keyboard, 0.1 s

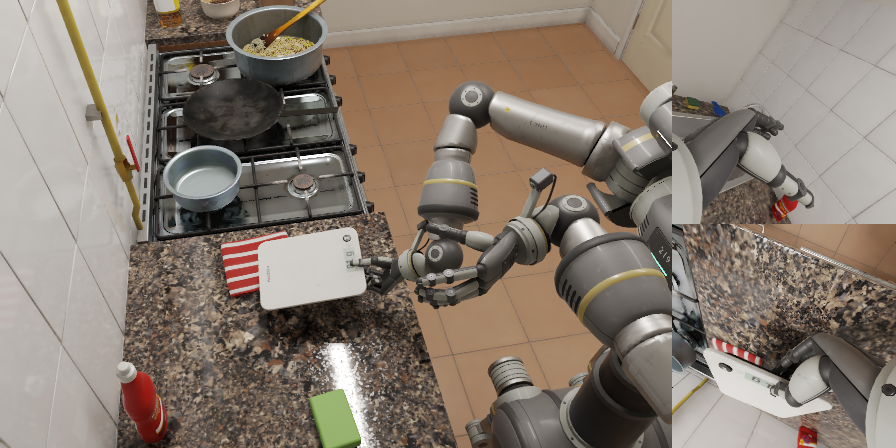R 33 1007 777, -98 0 20, 0 100 0, 7, tips 11 24 104, 20 43 106, 6 45 105, -9 36 47, -18 35 42. L 115 603 484, -97 11 22, 23 4 97, 81, tips 13 10 103, 18 -89 104, 3 -90 105, -11 -90 102, -24 -88 86. Camera 2011, 0 75 67, 100 1 0

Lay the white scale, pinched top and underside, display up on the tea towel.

R> a18 w12 x7
